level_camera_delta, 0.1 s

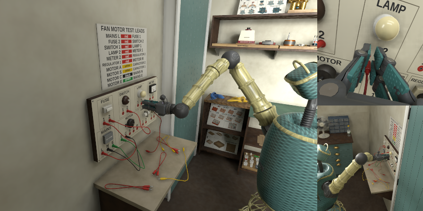R -71 390 1082, -89 2 46, 46 2 89, 10. Base. Camera 1500, 1 34 94, 100 -2 0

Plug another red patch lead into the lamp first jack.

R493499500501500501490 B500500500
